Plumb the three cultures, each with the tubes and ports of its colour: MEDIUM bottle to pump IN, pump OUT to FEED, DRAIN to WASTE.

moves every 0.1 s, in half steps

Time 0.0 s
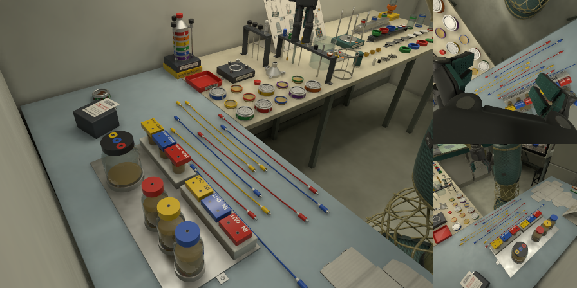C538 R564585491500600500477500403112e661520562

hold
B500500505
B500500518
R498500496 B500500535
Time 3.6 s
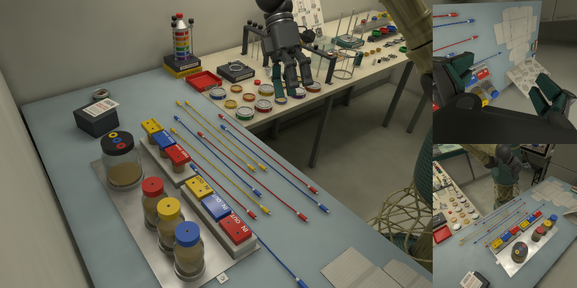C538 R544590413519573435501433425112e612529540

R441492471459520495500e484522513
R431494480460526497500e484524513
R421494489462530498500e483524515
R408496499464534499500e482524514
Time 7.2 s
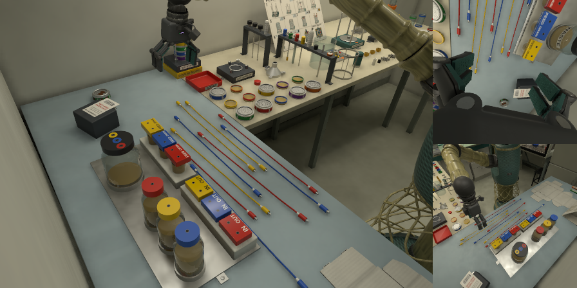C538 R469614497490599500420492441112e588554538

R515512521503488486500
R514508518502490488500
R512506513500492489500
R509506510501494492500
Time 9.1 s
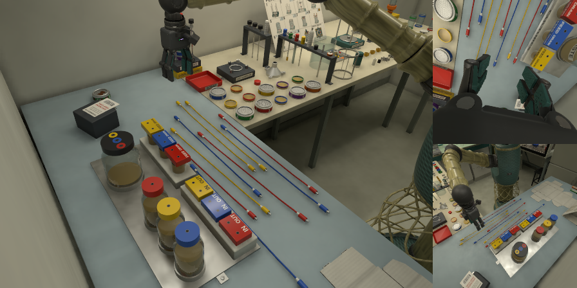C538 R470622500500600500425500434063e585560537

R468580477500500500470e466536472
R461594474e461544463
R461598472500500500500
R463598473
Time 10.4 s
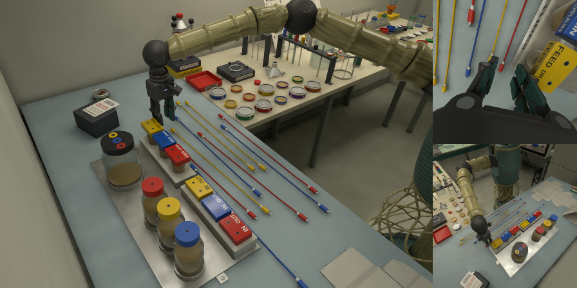C538 R456659491501600500425501434036e570581524

hold
hold
R502518501502504501484
R503540503502506501500
R505564504500508500500e495516502
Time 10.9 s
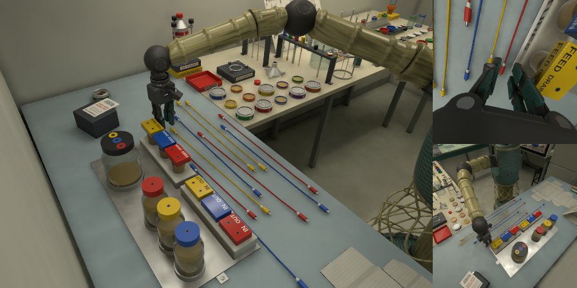C538 R457665491501600501423501436020e570583524

R503572503500508500500e494522500
R502556501e493524502
R502532501500502500500
R504512501
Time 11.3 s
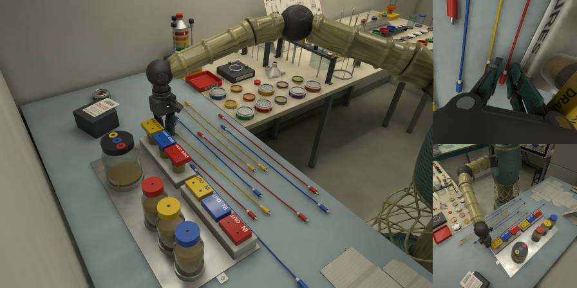C538 R457676492501600501421501439020e568587525

R506506502
R504506501
R502508501
R501508498
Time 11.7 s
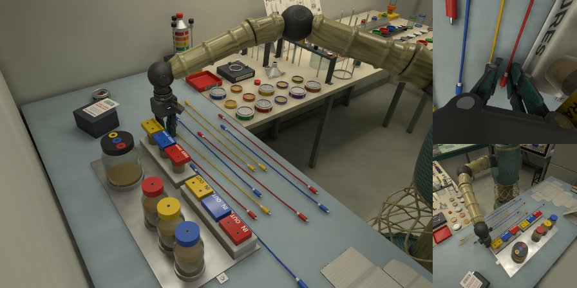C538 R458678492501600501421501439020e569588526

R501506498500500500480
R501504498
hold
hold
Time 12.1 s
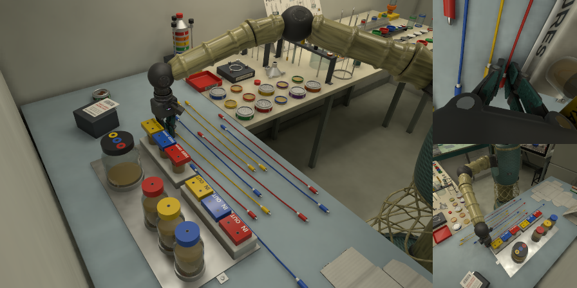C538 R458678492501600501421501439011e568588525

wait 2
R501492496502500501500
R504482495504502501500
R511466489509508505500
R517454485515514512500
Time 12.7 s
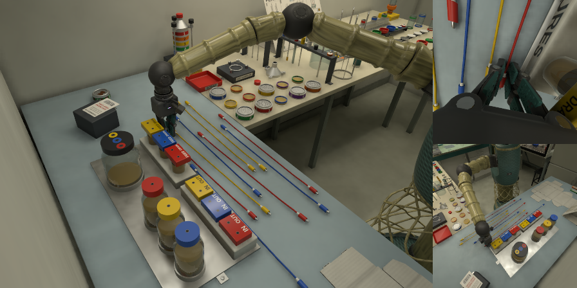C538 R459675491499600504419502441011e569584525

R521444478521522517500
R526444472526530521500
R533446466528536528500e528400451
R539448461526538532500
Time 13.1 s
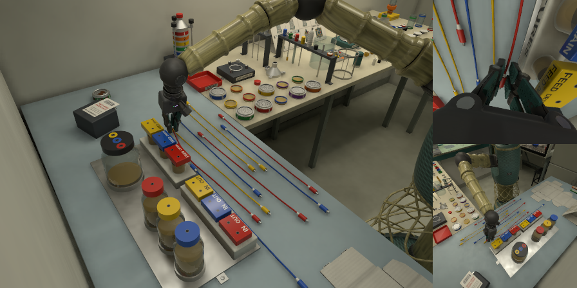C538 R464664486485596524409496459011e575566520

R542448458521540534500
R543450455516540536500
R546452449510540540500
R550450444503540542500
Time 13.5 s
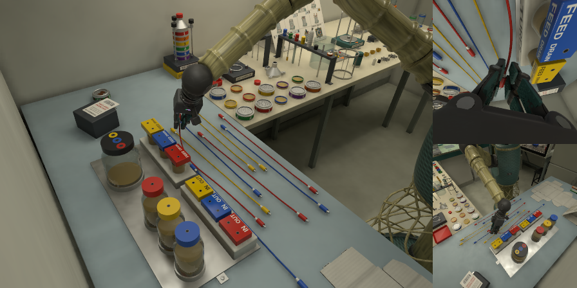C538 R473653476469585542405473485011e583546505

R551448440497538542500
R549450440492534544500
R548452437486532546500
R549450435482530547500e558436433
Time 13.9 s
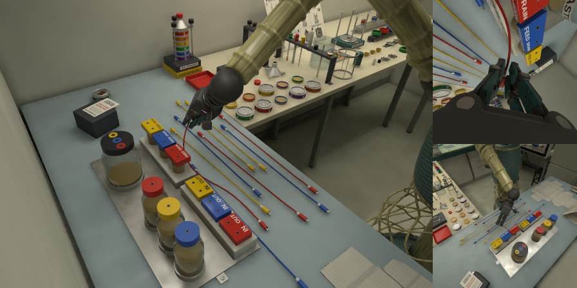C538 R484642463454575547419443511011e593530491

R548448433476526544500e561438436
R544448431472522545500e561444442
R539448432469518546500
R536448428467514545500
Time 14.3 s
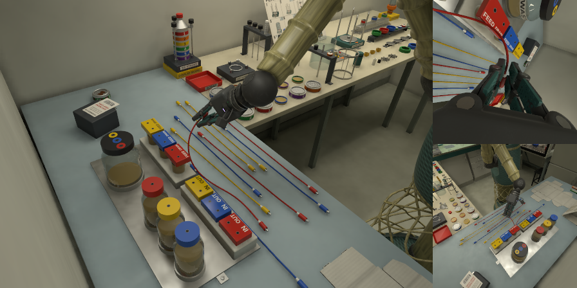C538 R494631449437565543446424536011e607518478

R531446426464512544500
R525448424462510543500
R514450424461504541500
R502452423459500540500
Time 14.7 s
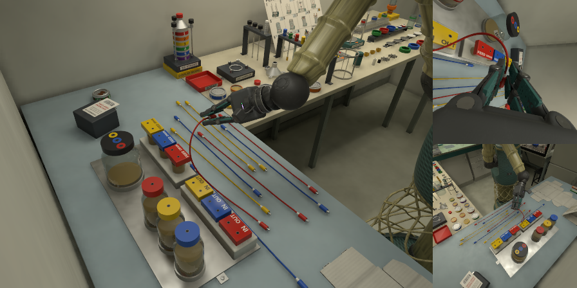C538 R499620433420552532475424560011e618511469

R487458424455496538500
R471464426454492536500
R453474433454486531500
R444484440452482529500
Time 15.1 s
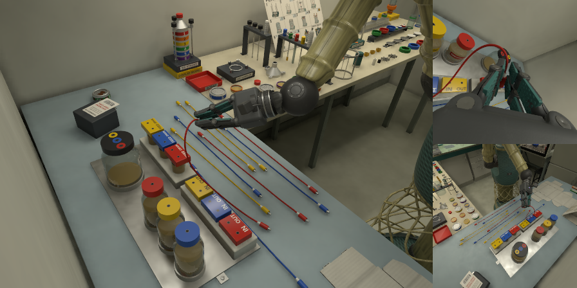C538 R493612416408537512488444582011e614513471

R439494446453476527500
R435502451454470525500
R438514456455466521500
R440522462457462518500
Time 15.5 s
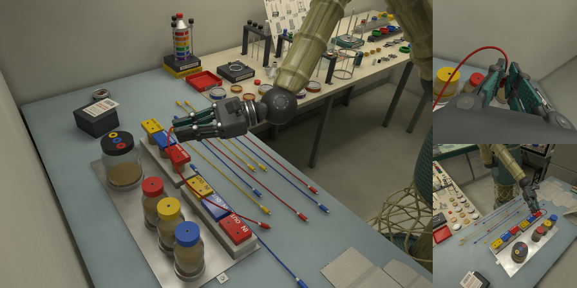C538 R480612405403520484479471593011e596528489

R447530464459458512500
R451536470464458510500
R459542478471462508500e428640597
R466546482478466507500e443628574
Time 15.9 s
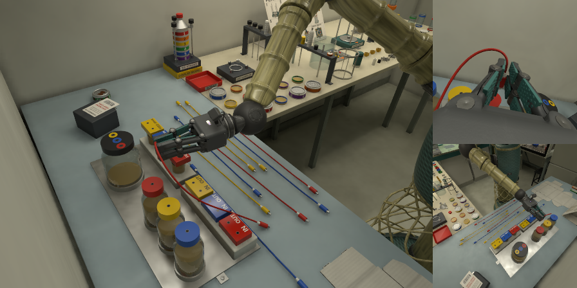C538 R470619397411505454454494588011e578555510

R474542490486476503500
R482536495491486501500
R491526496
R494516498
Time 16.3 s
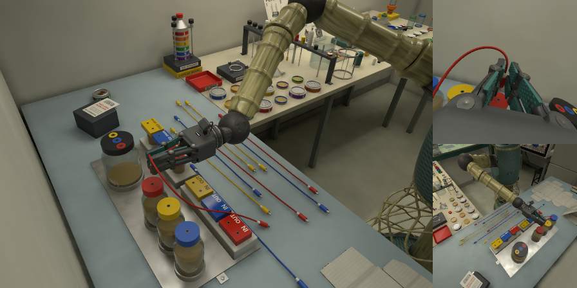C538 R466627395418500443443500582011e572570517

R496506499
hold
hold
hold
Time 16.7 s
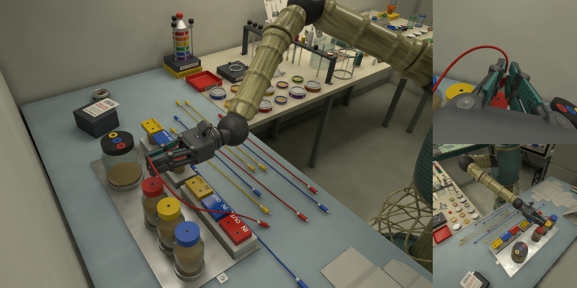C538 R466627395418500443443500582011e571571517

hold
R496514505
R493528508500502500500
R495532507
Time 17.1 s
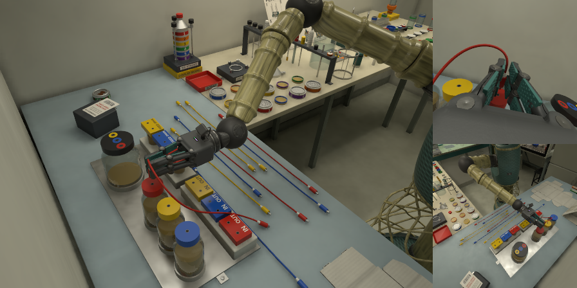C538 R465631396417501444444500583011e571573517

R499524502
R501518498
R501518498
R500522500
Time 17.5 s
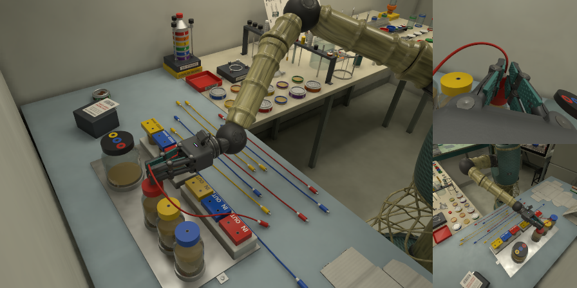C538 R465635396417500444444500583011e569577517

R500522500
R500532500e497508492
R500540500503500497500
R500544500
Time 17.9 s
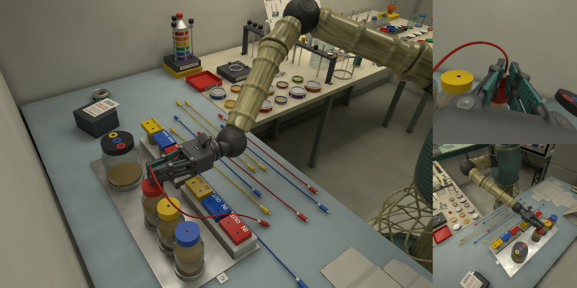C538 R465637396417498444444499583011e568579516

R497544501
hold
hold
R497526501
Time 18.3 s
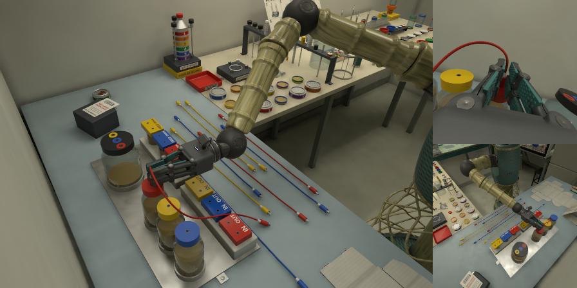C538 R465637396417497444444499583011e568580516

R498514499
R500504500
R500496500
R499494502
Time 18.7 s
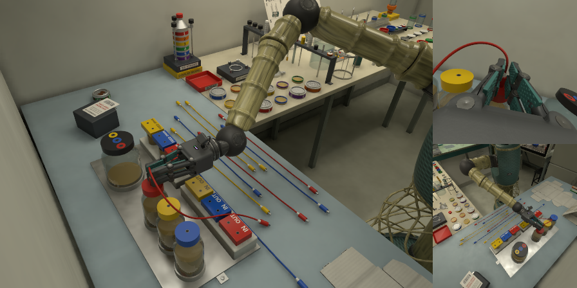C538 R465637396417500444444499583011e569578516

hold
hold
R502496501500500500510
R500500500500500500509
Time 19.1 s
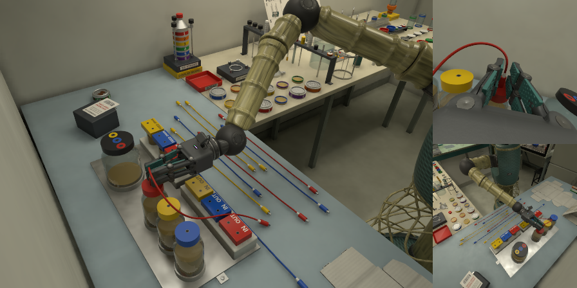C538 R465637396417501444444500583016e569577517

hold
R503502499
R509496504
R517490511
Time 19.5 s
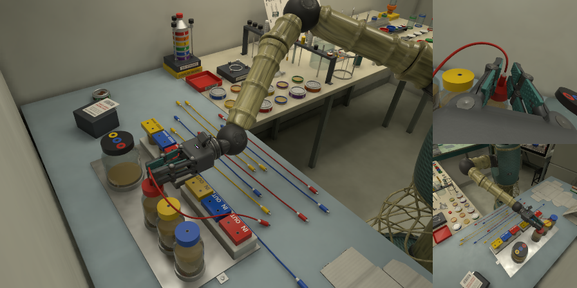C538 R465637396417501444444500583020e569577517

R529476520500506500500
R543460527500514500540
R555438536497526497500e539412500
R565424542495536492500
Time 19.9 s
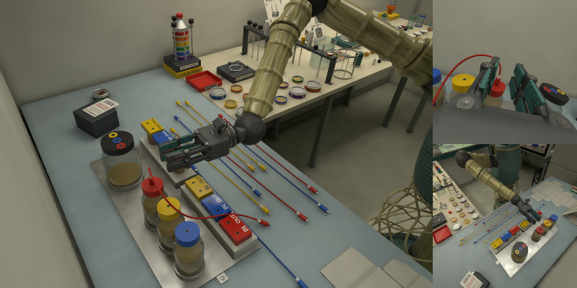C538 R475626403411502455455502589044e575566520

R574424548492542482500
R581434551491546473500
R590456546488542465500
R599480532488536459500e557420496
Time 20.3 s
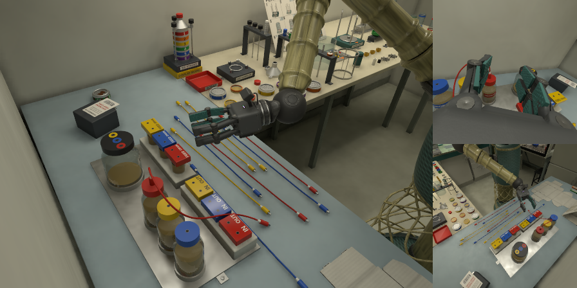C538 R494615413403519483486515598060e587545520

R598510512489528451500e545436490
R592532489491520447500e531454482
R580548467492514443500e513474473
R568558451495508440500
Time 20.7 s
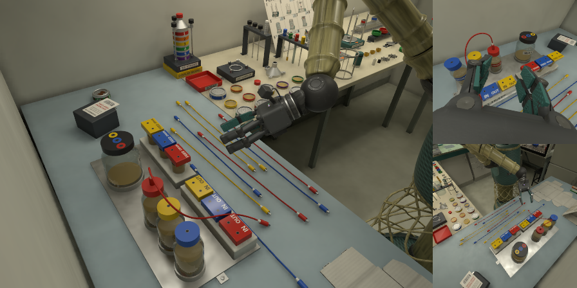C538 R512622410416554493506523597060e594535517

R556562444498504439500
R545562445501500438500
R537562448500496438500
R531564454504494439500
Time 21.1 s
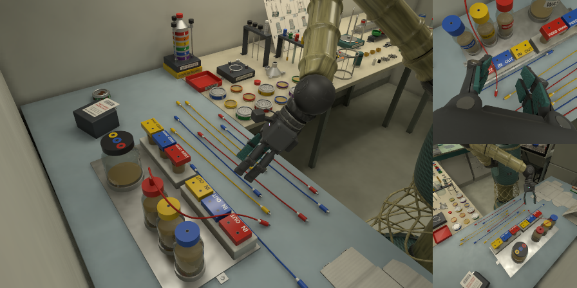C538 R522635399448585493515517597060e589539509

R523566462505494442500e443572476
R519566467507492445500e441582475
R516566474509490450500
R514564482508492458500
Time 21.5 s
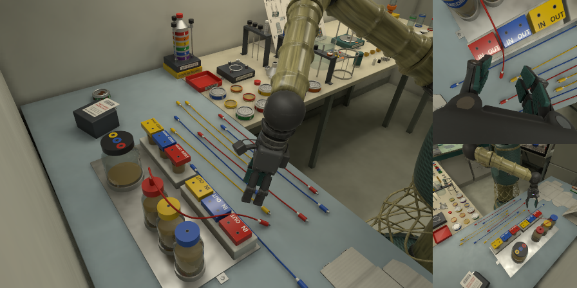C538 R526649393484599497513505599060e577554503

R511556487506494468500
R507548492505496476500
R504534495503496486500
R503522497503498493500
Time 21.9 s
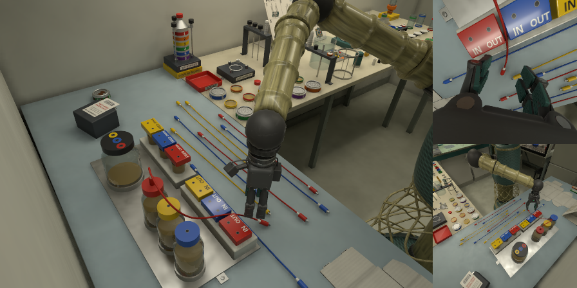C538 R527658392500600500511500599060e571564498

hold
R501502498
hold
R500500500
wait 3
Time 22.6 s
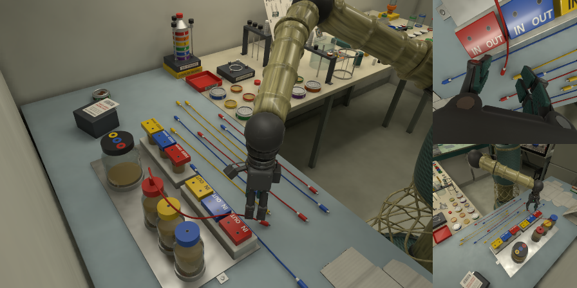C538 R528659392500600501511499599060e571565497

R507502498500498504460
R513506499501498513500
R522510500503500525500
R530514499503500531500
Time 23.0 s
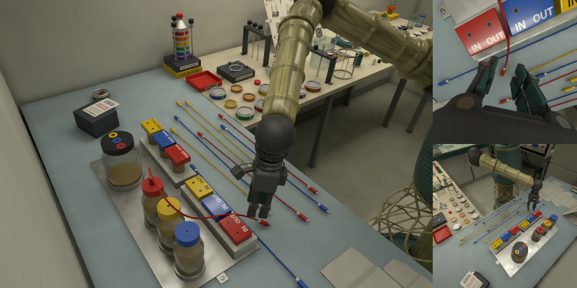C538 R530661392491600502510499599024e573561497

R533516498504498534500
R528520500503498536500
R514528501503498536500
R499538502503498531500
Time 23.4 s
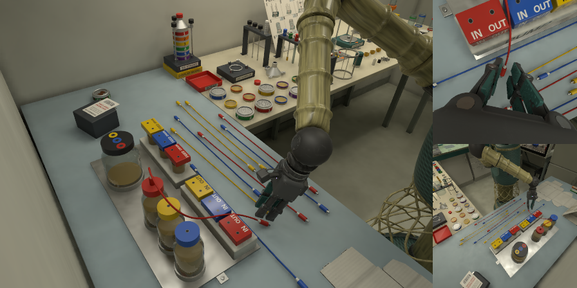C538 R535665392465594504509499600020e578551491

R487540501502498522500
R482538502502498511500
R486526503502500505500
R493516502501500503480
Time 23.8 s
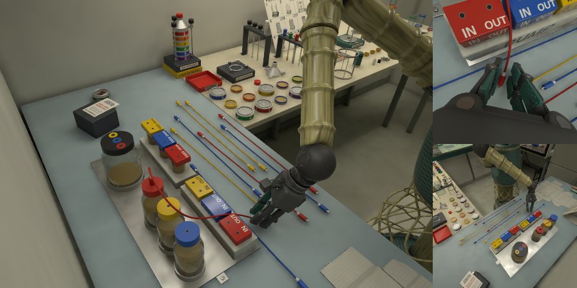C538 R532673392455589505508499600020e577551485

hold
hold
R498500499
hold
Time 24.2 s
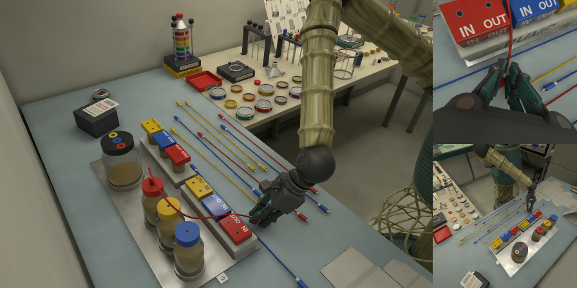C538 R532674392454589505508498600012e577552485

hold
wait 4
R499500502
hold
hold
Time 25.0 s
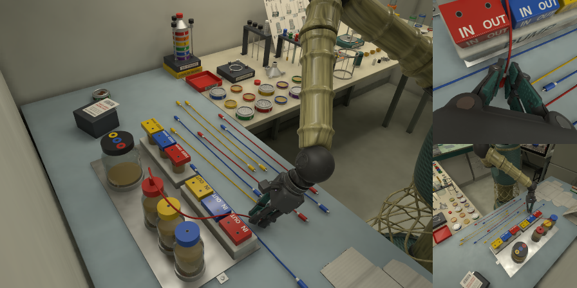C538 R532674392454589505508499600011e577552485

hold
R505492498499500502500
R508480497499498504500
R513464494496490509500
R517454496493484517500
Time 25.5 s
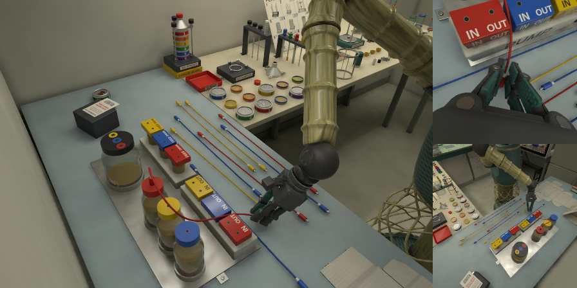C538 R533670392451587502505500600011e579549486

R516444493490476526500
R512438492487470534500e525466542
R504436489485468539500e517480550
R499438487483468543500e508496552
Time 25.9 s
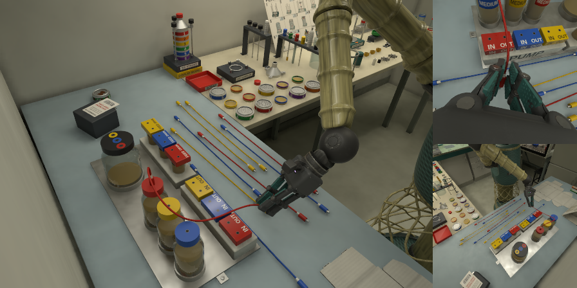C538 R535657390433573483484508598011e584542494

R494440483483470545500
R486442480482472547500
R475452475481474548500
R467462470482474551500
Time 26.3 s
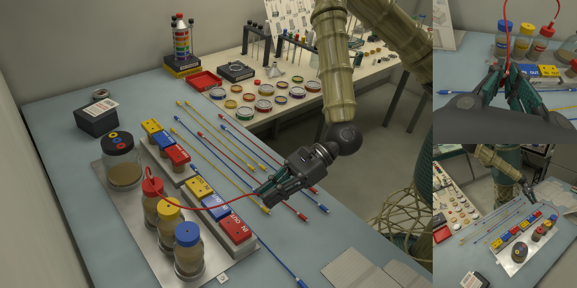C538 R533645385420544460460510591011e582547504

R458480464484478552500
R454494463485482550500
R455512466489486541500e455580483
R460524471490490531500e463570473
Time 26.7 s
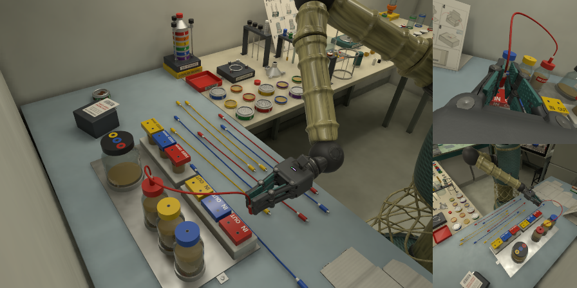C538 R524643378417511445445503584011e573563505

R468528477495496519500
R476526484498498510500
R487518490
R494510498499500502500
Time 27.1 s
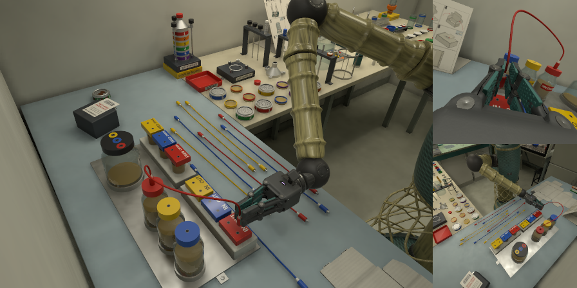C538 R518647374418502443443500582011e568571501

R498504499
hold
hold
hold
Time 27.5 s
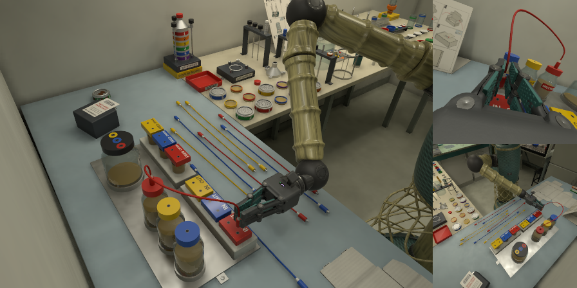C538 R518648374418501443443500582011e568572500

hold
hold
R499514502500502500500
R498528506
R499532504
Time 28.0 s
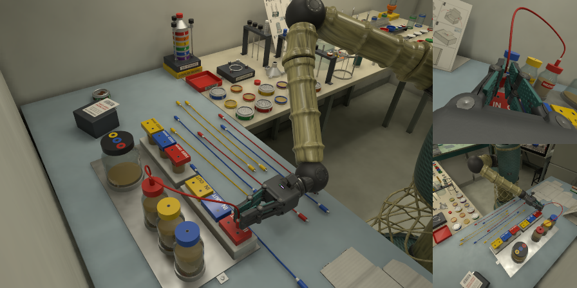C538 R518651375417501444444500583011e567574500

R499526502
R500520500
R500518500
R500520500
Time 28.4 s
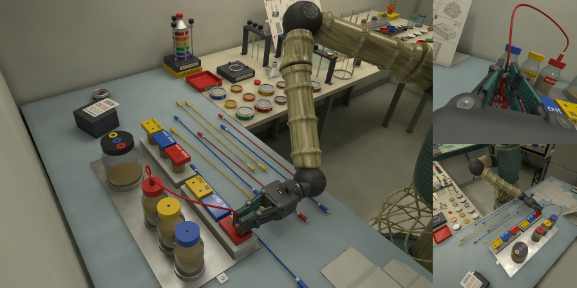C538 R518655375417500444444500583011e566578499

R500526500
R498536499e495512490
R498544499
R498548499
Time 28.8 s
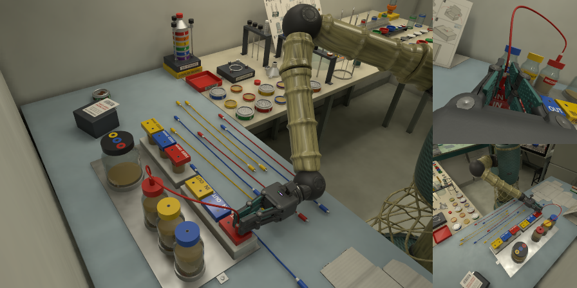C538 R518656375417496444444499583012e565580498

R498544499
R498526499
hold
R498512499
